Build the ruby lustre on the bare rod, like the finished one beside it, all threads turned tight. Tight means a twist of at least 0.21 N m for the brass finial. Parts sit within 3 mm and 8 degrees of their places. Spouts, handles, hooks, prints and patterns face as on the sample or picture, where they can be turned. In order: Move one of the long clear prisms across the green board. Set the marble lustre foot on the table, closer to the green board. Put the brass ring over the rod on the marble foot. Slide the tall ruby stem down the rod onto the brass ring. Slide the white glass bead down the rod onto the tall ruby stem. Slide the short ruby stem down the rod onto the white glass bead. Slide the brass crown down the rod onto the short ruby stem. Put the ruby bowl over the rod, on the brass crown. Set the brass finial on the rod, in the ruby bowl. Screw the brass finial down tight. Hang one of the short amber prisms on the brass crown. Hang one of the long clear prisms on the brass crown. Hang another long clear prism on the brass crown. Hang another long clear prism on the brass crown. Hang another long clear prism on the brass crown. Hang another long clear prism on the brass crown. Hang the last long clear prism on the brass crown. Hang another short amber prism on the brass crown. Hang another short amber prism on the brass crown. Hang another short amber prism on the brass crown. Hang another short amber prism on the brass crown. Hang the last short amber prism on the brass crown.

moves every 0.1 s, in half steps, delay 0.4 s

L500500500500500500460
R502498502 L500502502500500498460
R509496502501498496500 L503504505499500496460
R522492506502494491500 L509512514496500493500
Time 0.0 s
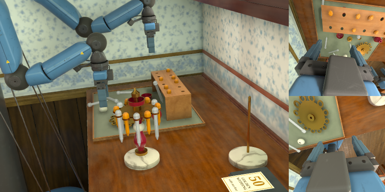C521 R453618557500600500506500400094e377584549 L502593652500600500505500400094e426559654

R535486511506490489500 L515520523492500489460
R552480516507484486500 L522530536489498486460
R567476519507480486500 L528542547486498480464
R580472524508476488500 L532548555483498477500
R587468527510474490500 L534550558483498475500
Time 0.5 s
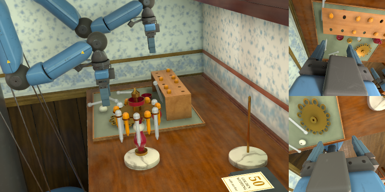C521 R456617558504600502509501400094e378584549 L503595654504600498505498400064e425560655

R590466529511474492500 L536550558483500475500
R590466529510474490500 L536548556485500475500
R591466528512472487500 L531542551485498477500
R591464528511472485500 L525536542488498480500
R591464528511472485500 L519524531491498486500
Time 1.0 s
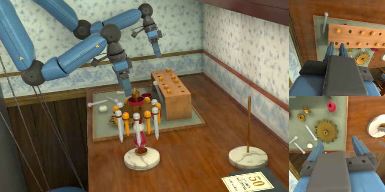C521 R477609564514598512530508405094e392581550 L512608669524596484505482402021e420564664

R591464526513472485500 L510514520494498491500
R591464526513474483500 L506506509
R590464529513474483500 L502502502500500498500
R590464529511474485500
R587464527511474485500 L498500500
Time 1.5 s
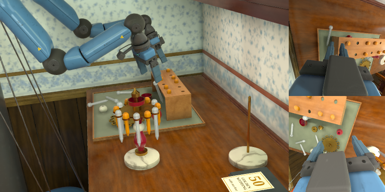C521 R503600572520594527556512418094e414572551 L519617680540588473502470405021e419564672

R577468525511476485500
R563474520508480488500
R544482514506486491500
R526488509505492493500
R513494503
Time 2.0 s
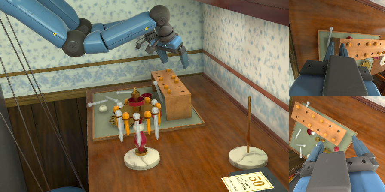C521 R528590580523587543576511436094e434557551 L519618681541587472502469405021e419563673

R504496501
hold
hold
L500498500
R500498500
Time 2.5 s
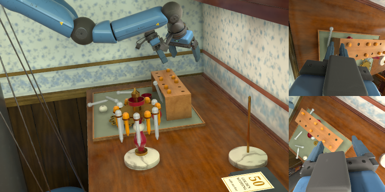C521 R537586583524584549583509444094e443546551 L519618681541587472502469405021e419563673

Re502504500 L500498500e500506500
Re502510500 Le500514500
Re502516500 Le500518500
Re504518499 Le500522500
Re504520499 L500498500e502526500
Re506522499 Le502528500
Re506524499 Le502532502
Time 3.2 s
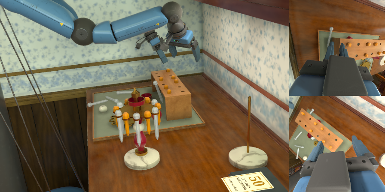C521 R537587583524584549583509444094e443548551 L519618681541587472502469405021e419565673

R500496500e506526501 Le504534501
Re508528500 Le504534501
Re508528500 Le504534501
Re508526500 Le507534503
Re508526500 Le507534503
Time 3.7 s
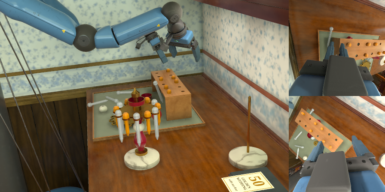C521 R537587583524584549583509444094e444554551 L519618681541587472502469405021e419572673

Re510526500 Le507534503
Re510526500 Le509532502
Re510524500 Le509532502
Re510524500 Le509532502
Re510524500 Le511532504
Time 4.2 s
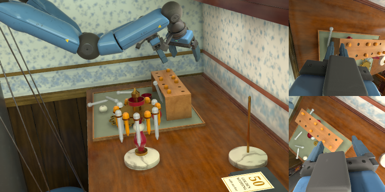C521 R537586583524584549582509444094e446561551 L519618681541587473502469405021e420582674

Re510522500 Le511530504
R500500500e510520500 Le511528504
Re510520500 Le511526504
Re508516500 Le509522502
Re506512499 L500500500e507518503
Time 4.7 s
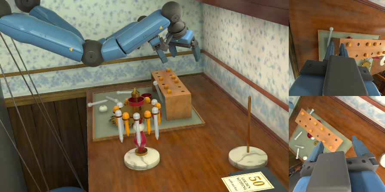C521 R537586583524584549583509444094e449568551 L519618681541587473502469405021e422591674

Re504510499 Le507514503
hold
Re502506500 Le502506502
R498502500
hold
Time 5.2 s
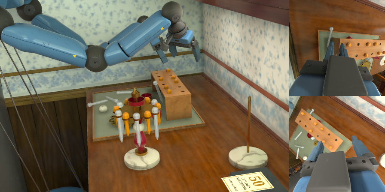C521 R537586583524584549583509444094e451573551 L519618681541587473502469405021e425598675

hold
hold
L496504503502500498500
L495506505501500494500
L497516507502500487500
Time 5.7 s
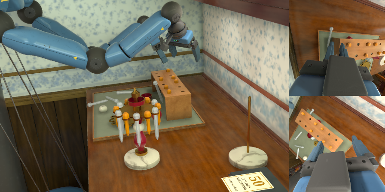C521 R537586583524584549582509444094e452574551 L519618681541587472502469405021e425600675

L501530506503502483500
L505548503504502479500
L506558501505500476500
L505558497504500481500
L505552495503500485500
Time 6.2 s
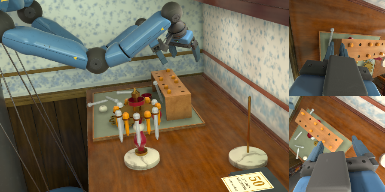C521 R537587583524584549583509444094e452574551 L519621682547584473499470405021e423602675

L503538493502500489500
L501522494
L500508498
hold
L500500500
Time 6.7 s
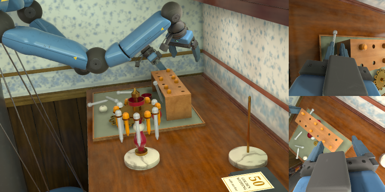C521 R537587583524584549583509444094e452574551 L521635682561576476494474404021e412611672

hold
hold
L502508500
L504518497500498498500
L505534497
L505546497
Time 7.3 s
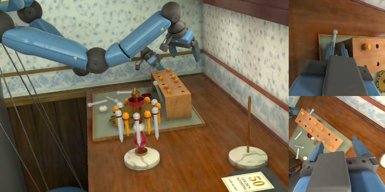C521 R537587583524584549583509444094e452574551 L521637681561575476494474404021e411612671

L505544497
L504536497
L502522500
L502510500
hold
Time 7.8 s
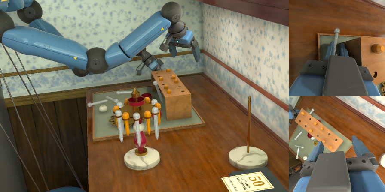C521 R537587583524584549583509444094e452574551 L522646680562575476494474404021e410613671

L500502500500500500479
R502500500
hold
hold
hold
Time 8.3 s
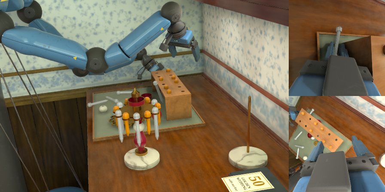C521 R536586583524584549583509444094e452574551 L523650680562574476494474404021e410613671

hold
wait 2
L500492500
L498484500
L491472504
L479460506500498500500
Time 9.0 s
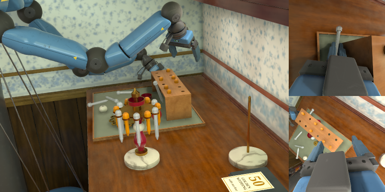C521 R537587583524584549583509444094e452574551 L523650680562575476494474404011e410613670

L464448511500496500500
L450442516500494500500
L434442517500492500500
L420444520500490500500
L413450516498486500500
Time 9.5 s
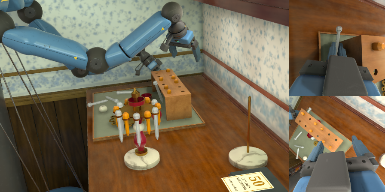C521 R537587583524584549583509444094e452574551 L520643681563575477495474403011e409614671

L410458508498482502500
L410472498500478502500
L414488487500474500500
L420508469498470500500
L430524455498466502500
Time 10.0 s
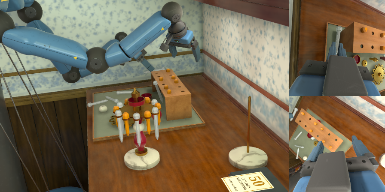C521 R537587583524584549583509444094e452574551 L499628686565575484506474404011e397620669

L441536443500466502500
L453540430500470502500
L461540420500472500500
L468536415498476500500
L473528408498480500500
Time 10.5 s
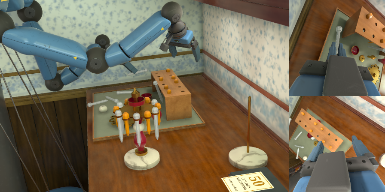C521 R537587583524584549583509444094e452574551 L477629679566575502533474409011e376626660

L479522404498482500500
L484518401498484500500
L488514400498488502500
L491512406500490502500
L493514414500492500500
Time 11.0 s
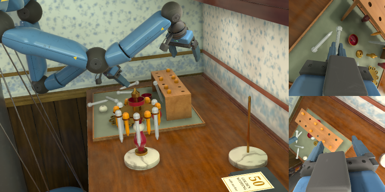C521 R537586583524584549583509444094e452574551 L468638655563576518554474420011e359627656

L494518432498494500500
L496522452498496500500
L496526472
L497526486
L499520496
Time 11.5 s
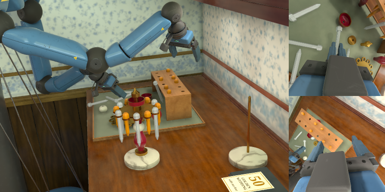C521 R537587583524584549582509444094e452574551 L465643630561576525562474426011e365627655

L500514500
L500508500
L500504500500498500511
hold
L500500500500500500500
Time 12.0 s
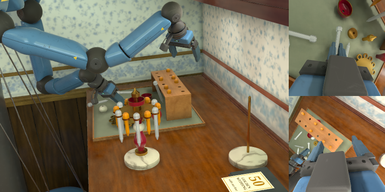C521 R537587583524584549583509444094e452574551 L464649624560576525563474427011e367627654

hold
hold
hold
hold
L498494502
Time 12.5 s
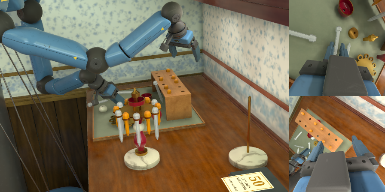C521 R537587583524584549583509444094e452574551 L465650624560576525564474428022e367627654

L498486502
L501474504500502500500
L504464511502504500500
L509452525504506499500
L512442538506510499537
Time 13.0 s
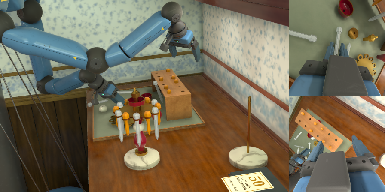C521 R537587583524584549583509444094e452574551 L464649624560576525564474427022e367627654

L517440554508516498500
L519440565508520500500
L521440573510520500500
L524440577512520498500
L526440576512522498500
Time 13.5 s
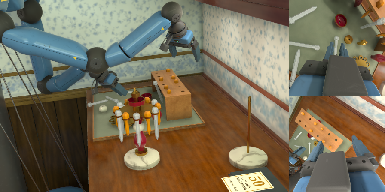C521 R537587583524584549583509444094e452574551 L467637631562575523558476422024e368627653

L524440577512522500500
L524440579510522500500
L524442579510522498500
L524440577512522498500
L523440575512522500500
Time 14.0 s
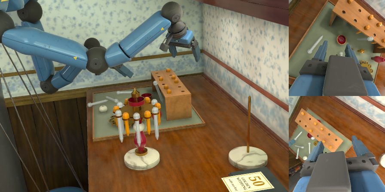C521 R537587583524584549583509444094e452574551 L473620652567573517541484410059e371627654

L521442575512522500500
L521446573510520498500
L519454562508518498500
L514462548508514498500
L509474533506508499500
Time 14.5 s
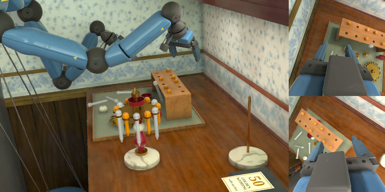C521 R537587583524584549583509444094e452574551 L480604673570571509520493402059e386624659

L506484519502504500500
L502492508
hold
hold
L500500500 B501498499
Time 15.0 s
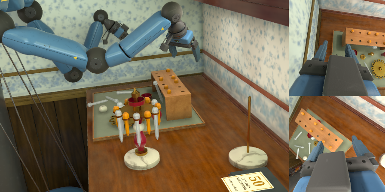C521 R537587583524584549583509444094e452574551 L484593687572569504506500400059e399619669

B502492498
B504484495
B506475493
B508467490
B510459488
B511453486
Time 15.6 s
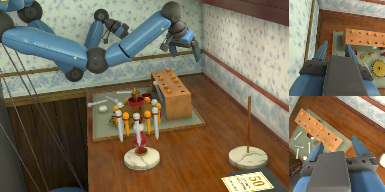C521 R537586582524584549582509444094e452574550 L485593687572569504506499400059e401618668

B512448485
B514443483
B515439482
B515436481
B515435481
